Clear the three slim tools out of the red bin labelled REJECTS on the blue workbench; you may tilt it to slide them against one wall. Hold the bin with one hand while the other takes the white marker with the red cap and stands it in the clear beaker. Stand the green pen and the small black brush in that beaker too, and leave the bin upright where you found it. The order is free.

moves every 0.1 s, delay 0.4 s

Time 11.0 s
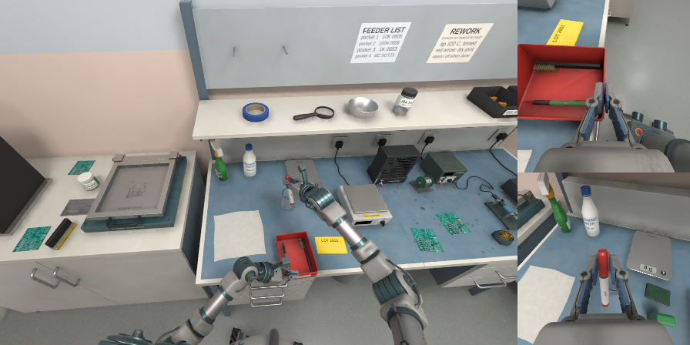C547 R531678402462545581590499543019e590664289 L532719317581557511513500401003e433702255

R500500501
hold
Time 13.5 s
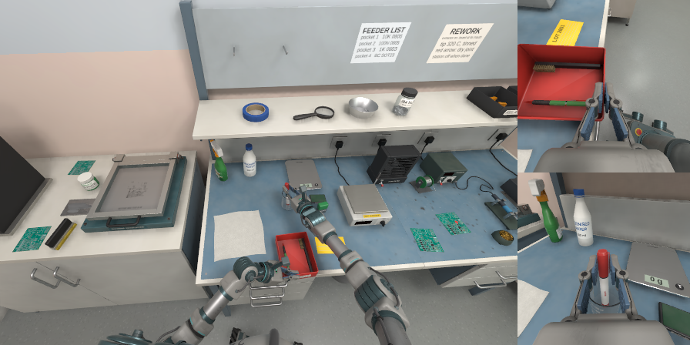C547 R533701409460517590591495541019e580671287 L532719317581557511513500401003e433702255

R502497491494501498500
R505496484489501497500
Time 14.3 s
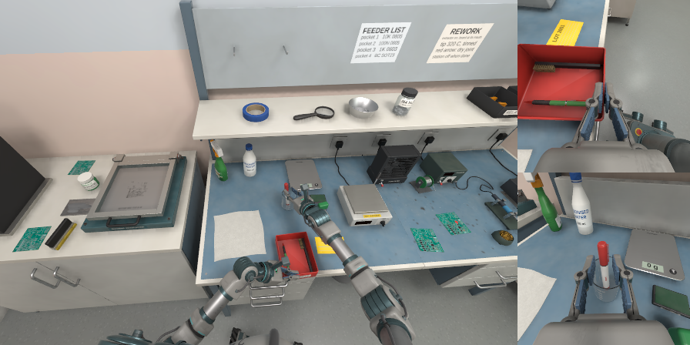C547 R535700402463535586591498541029e584675282 L532719317581557511513500401003e433702255

R503509453482504495500
R503508454483505495500
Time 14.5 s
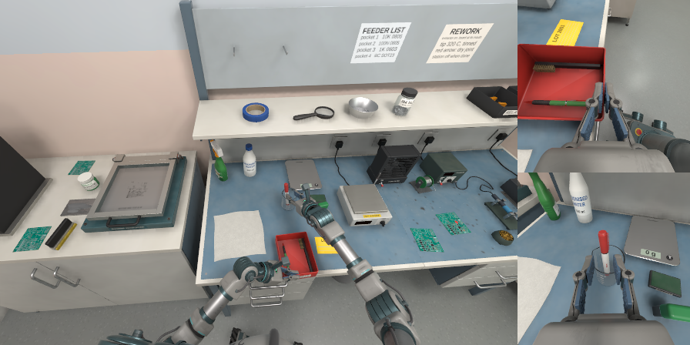C547 R537701396466547581592500539032e587676279 L532719317581558511513500401003e433702255

R503507455483506495500
R502507457483507495500
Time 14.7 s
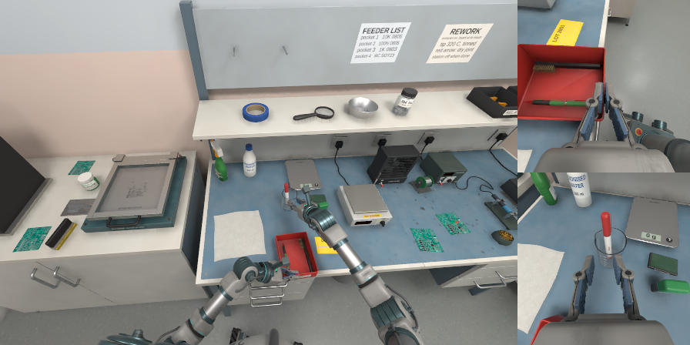C547 R538702387470559575593500537032e590678276 L532719317581557511513500401003e433702255

R502507458484509495500
R502506459485510495500
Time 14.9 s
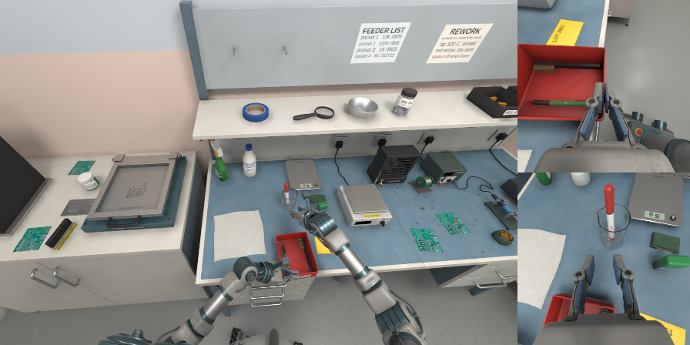C547 R539704377475569568594502534032e592679273 L532719317581557511513500401003e433702255

R502505463486509496500
R502504469488507497500
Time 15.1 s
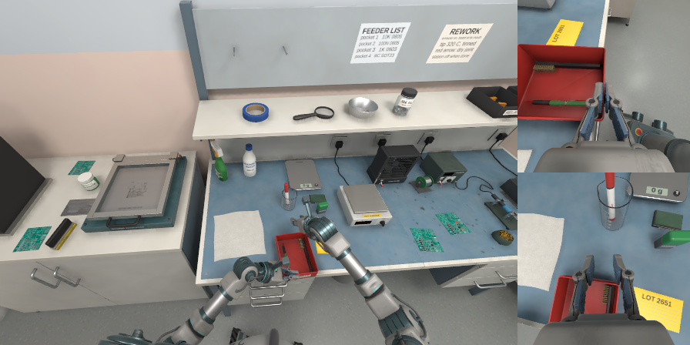C547 R540705367480577560596502529032e594680270 L532719317581558511514500401003e433702255

R500503481492504498500
hold
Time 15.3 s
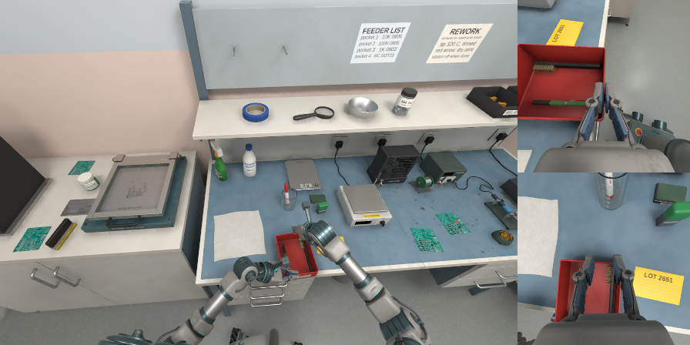C547 R541707358487584552598501522032e595680269 L532719317581558511513500401003e433702255

hold
hold
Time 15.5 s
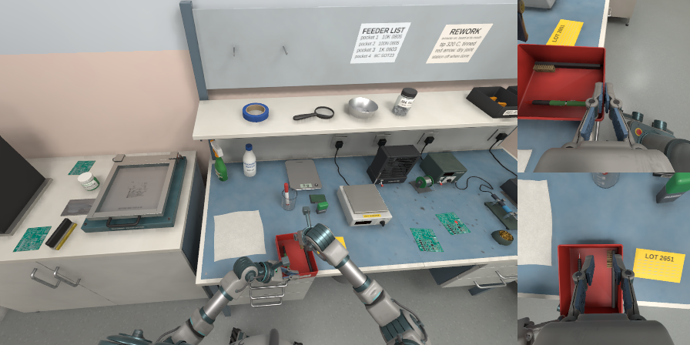C547 R541708351492589545599501515032e595681268 L532719317581558511513500401003e433702255

hold
hold
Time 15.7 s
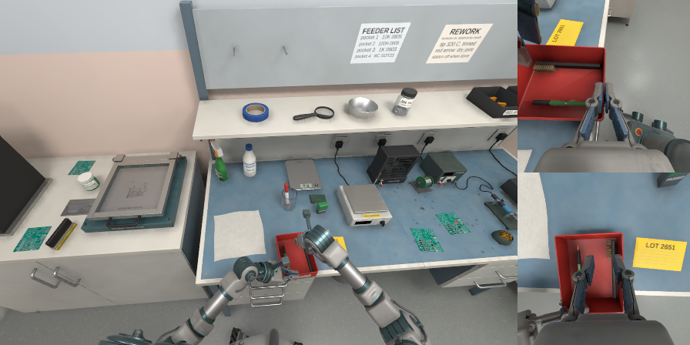C547 R542709348495591541599500513032e594682268 L532719317581558511513500401003e433702255

hold
hold
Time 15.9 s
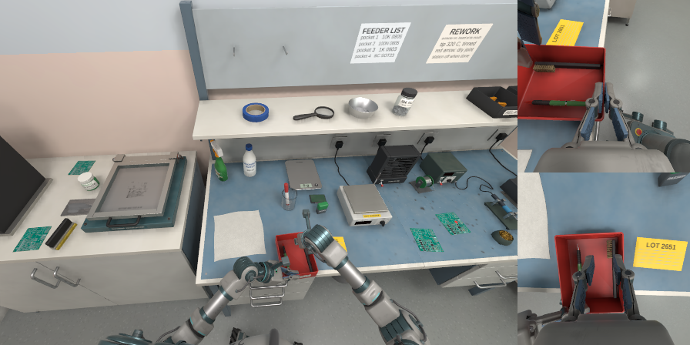C547 R542709348495591541599500513032e594681268 L532719317581558511513500401003e433702255

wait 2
R500509503494500499500
R500519506487500498500
R500523506484500498500e488490523
R499522504483500498500e490486525
